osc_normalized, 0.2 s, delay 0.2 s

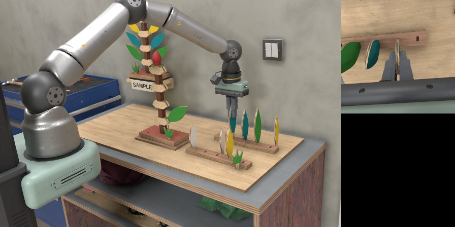R 622 -216 124, 0 0 -100, 1 100 0, 4. Base. Camera -467 -902 593, 70 63 -33, 65 -76 -8

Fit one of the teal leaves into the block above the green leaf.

[-0.032, 0.072, 0.108, 0.015, 0.111, -0.179, 1.00, 0.000, 0.000, 0.000]
